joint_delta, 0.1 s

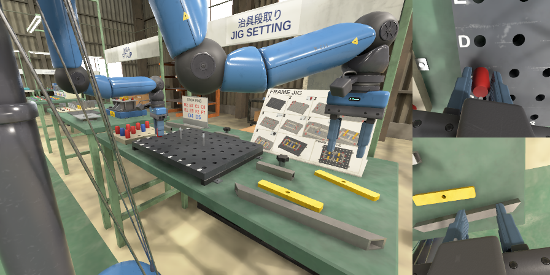R joints 42 12 95 0 -107 -42, 397 -500 162, 0 0 -100, 0 -100 0, 42. L joints 3 -7 99 0 -92 -15, 390 233 63, 0 0 -100, -21 -98 0, 29. Torso joints 831. Base. Camera -103 -557 306, 69 66 -29, 69 -72 0

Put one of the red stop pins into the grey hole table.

R500500500500500500501 L500500500500500500511 B500500500
